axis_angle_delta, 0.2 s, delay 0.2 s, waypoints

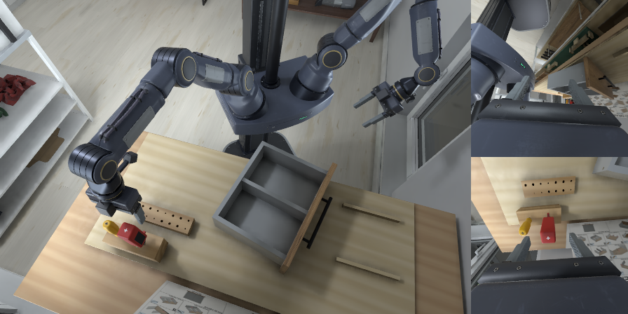R 435 -652 289, 11 -9 -99, 62 78 0, 80. L 327 192 196, -15 -65 -74, 97 -23 1, 80. Base. Camera 765 -458 988, -48 17 -86, 36 93 -2

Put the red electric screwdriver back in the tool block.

done
